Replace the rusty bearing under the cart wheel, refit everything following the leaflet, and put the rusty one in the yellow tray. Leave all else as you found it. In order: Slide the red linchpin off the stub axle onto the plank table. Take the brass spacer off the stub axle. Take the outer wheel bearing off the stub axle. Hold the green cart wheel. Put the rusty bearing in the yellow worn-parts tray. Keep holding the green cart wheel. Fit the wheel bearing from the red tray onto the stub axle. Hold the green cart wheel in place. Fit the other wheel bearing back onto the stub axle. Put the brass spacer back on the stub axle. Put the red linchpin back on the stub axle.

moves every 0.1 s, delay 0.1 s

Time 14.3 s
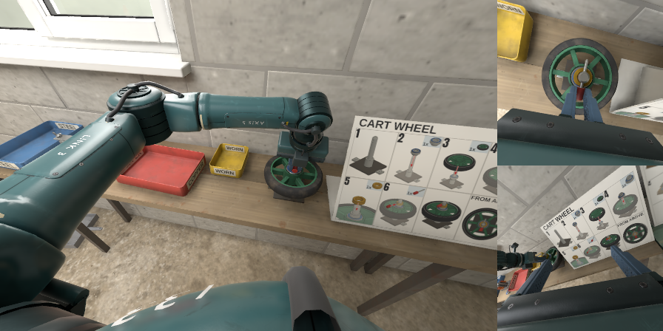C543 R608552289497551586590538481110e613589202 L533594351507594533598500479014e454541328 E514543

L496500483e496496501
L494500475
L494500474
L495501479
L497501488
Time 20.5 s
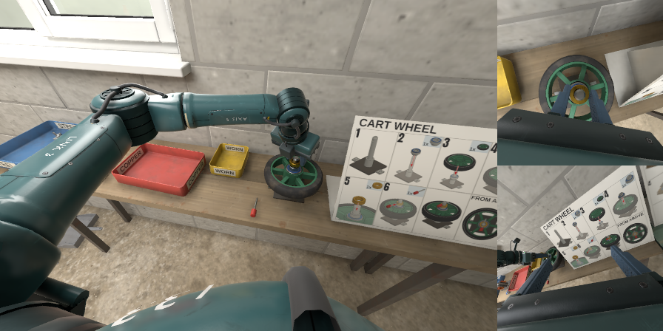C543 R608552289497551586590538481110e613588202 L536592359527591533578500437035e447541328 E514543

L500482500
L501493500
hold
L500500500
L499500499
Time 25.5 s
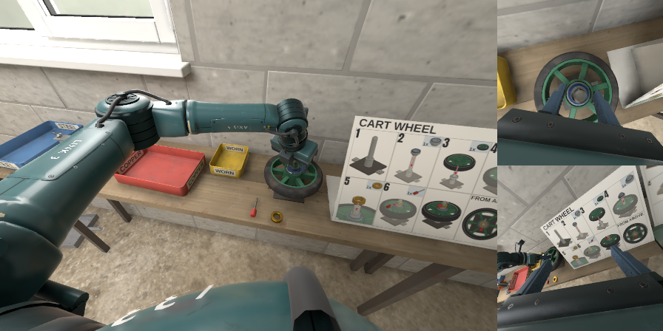C543 R608552289497551586590538481110e613589202 L536598359526591533577500437052e447544328 E514543

L500500500500500500460
L500500500500500500460
L500500500500500500460
L500500500500500500460
hold
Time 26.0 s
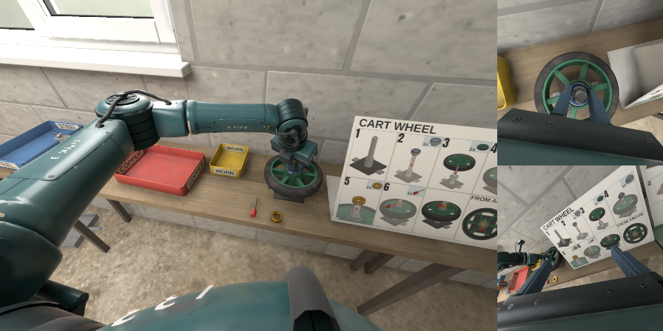C543 R608552289497551586590538481110e613589202 L536598359526591533578500437030e447544328 E514543

hold
L500497500
L500493500
L500481500
L500468500
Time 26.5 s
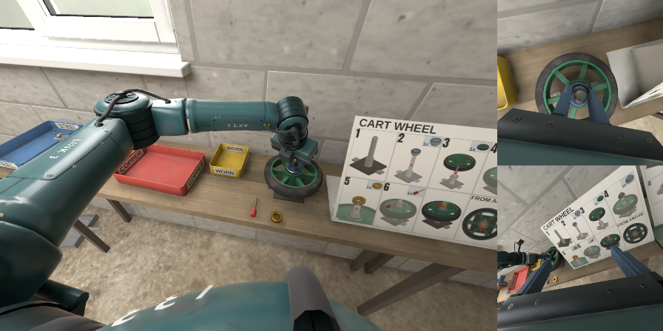C543 R608552289497551586590538481110e613589202 L536596359526591533577500437029e447544328 E514543

L500463500
L500467500e502481500
L500478500e500485499
Re501500500 L501489500
hold
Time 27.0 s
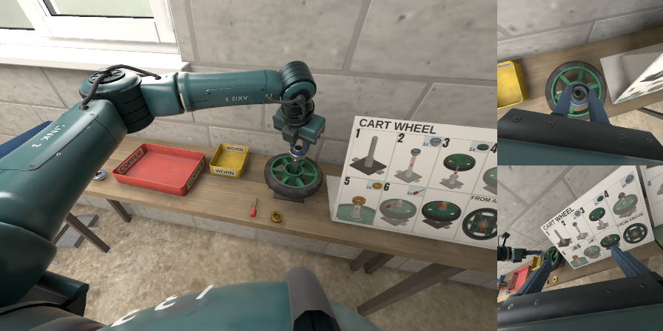C543 R608551289497551586590538481110e613588202 L536581359527591533577500437029e447534328 E514543

hold
hold
hold
hold
Re499504507
Re498508514
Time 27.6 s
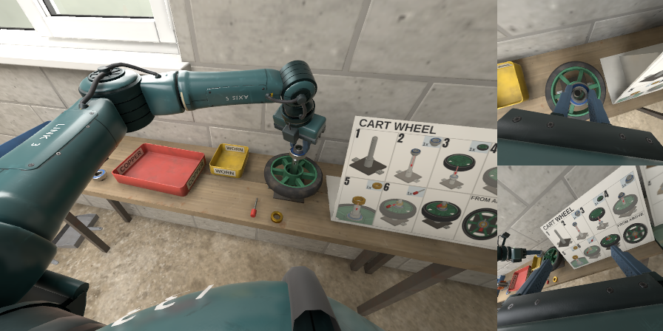C543 R608552289497551586590538481110e613589202 L536581359527591533577500437029e447534328 E514543

Re497510518
R498502504499499499470e499505515 L495500499500499500500
R493505511497498498500 L486500497500498500500
R487509520496496496500 L473500494500497500500
R481512530494494494500 L462501491500496500500
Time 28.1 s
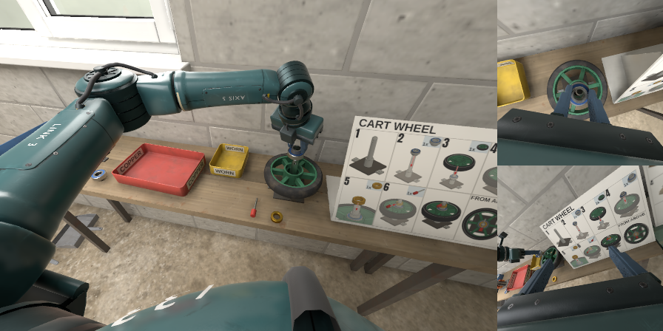C543 R607553291496553585591536481099e613591209 L533581359526591533578500438029e445534328 E514543

R477514537493493494500 L455502489499495500500
R475515539493493494500 L453504489499495500500
R475516536494493494500 L455506489499495500500
R477515532494494495500e519467526 L459507489499496500500
R479513530494494495500e511481536 L462507490499496500500
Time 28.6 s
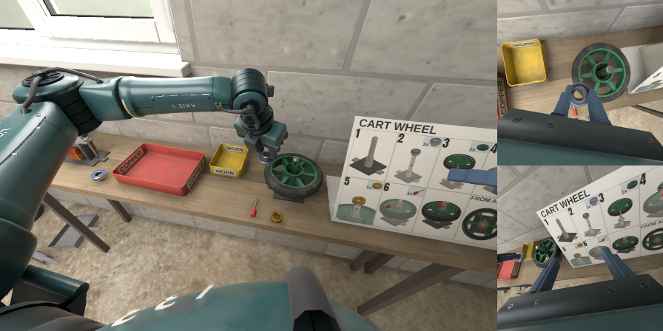C543 R596561310494564577596524488080e626573215 L511583354524590535583500445029e423535325 E514543

R476512531494493495500e501496549 L461508491500495500500
R471512532494493495500e491509558 L458510490500495500500
R465510530494492495500 L462516491499495500500
R461509527494491494500 L470524493499495501500
R459507523493492494500 L482534495500495501500
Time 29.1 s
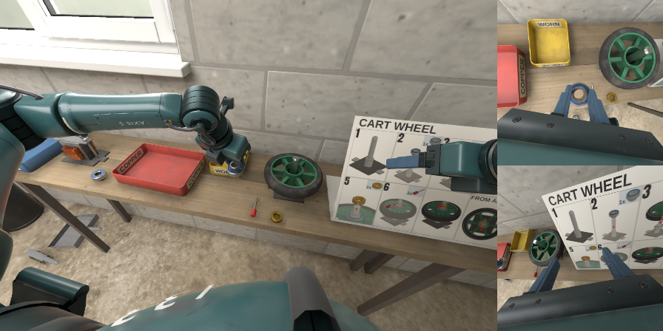C543 R582568326492573568599513497080e625572241 L490588349521590537588500452029e404538316 E514543

R455506520493492495500 L491542497500495500500
R453505517493491496500 L496546499500495500500
R451505517493491496500 L498548499500495500500
R452507518494491496500 L499538499500496500500
R453509520494491496500e472486536 L500524499
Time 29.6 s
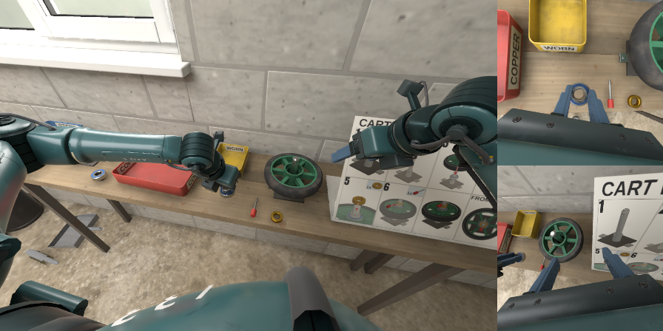C543 R558572337489583555599505512080e610572269 L484611348516591539592500461029e402549314 E514543

R460512522493491496500e475485530 L500514500
R467515524493491496500e474491525 L500511500
R476519527495492498500 L500508500
R483522530496493499500
R489521528498496499500
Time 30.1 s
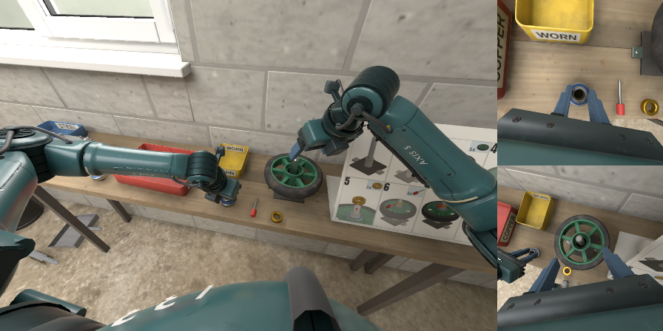C543 R538579350488589543596500528080e596567284 L484620348516591539593500462029e403553314 E514543

R493517522499498499500
R496509513
R499504505
hold
R501500500
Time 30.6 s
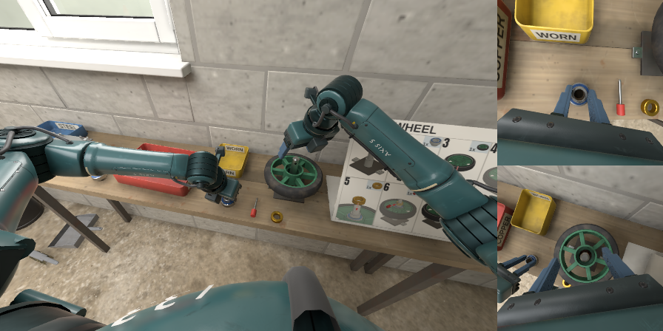C543 R535586359487591540595499532080e589567288 L484620348516591539593500462029e403553314 E514543

hold
hold
L500500500500500500517
hold
hold
hold
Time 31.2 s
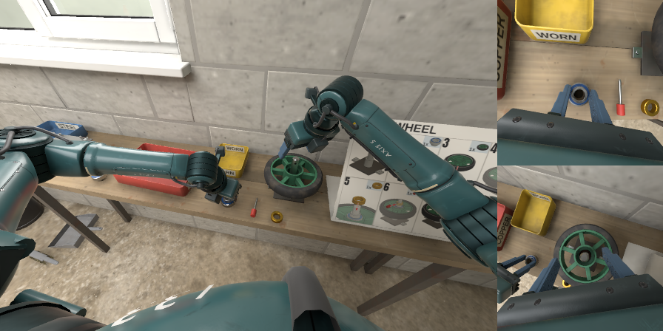C543 R535586359487591540595500531080e590567288 L484620348516591539593500462039e403553314 E514543

R500503500500500500497 L500497500
R501512501500501500500 L500488500
R503522501 L500477501500499500521e497487501
R503529501500502501500 L499467502501498499500e496483500
R503529501 L496460503502497499500e494481498
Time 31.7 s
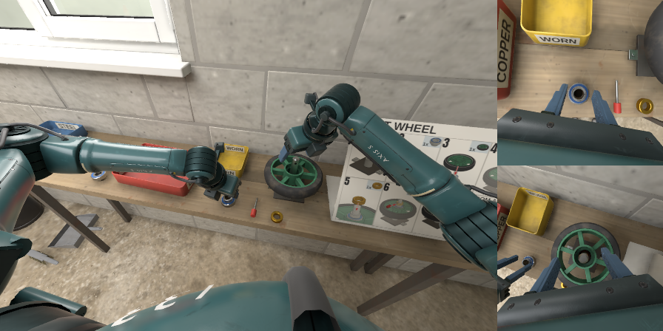C543 R536591359488591540595499531077e590569287 L484615348516591539593500463047e402550314 E514543

R501523501500501500500 L491452506503497499500
R500517500 L489452508503497499500
R500514500 L490461507
R501513500 L493475505501498500500
L497489503
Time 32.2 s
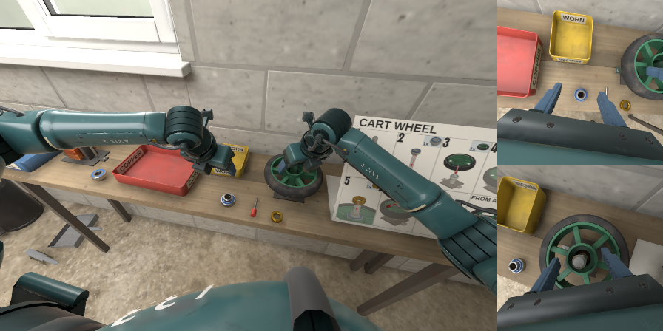C543 R536603360488591541596500529077e591574284 L480592350515589544594500467067e397541312 E514543

R500502500 L500497501
hold
hold
R500500500500500500460
R500500500500500500460
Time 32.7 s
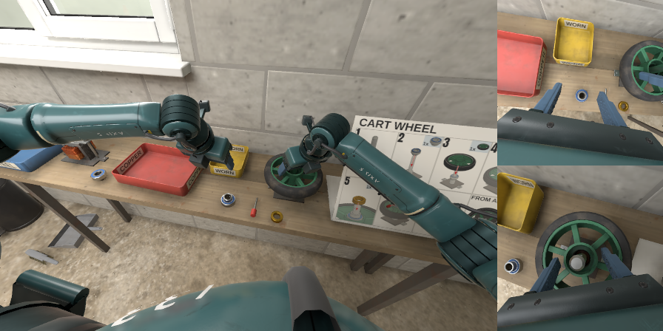C543 R536605360488591541596500529076e591575283 L479589351515588545595500468067e397540311 E514543

R500500500500500500460
R500500500500500500460
R499500500500500500490
R499500500500500500490
R499498500500500500490
R499493500
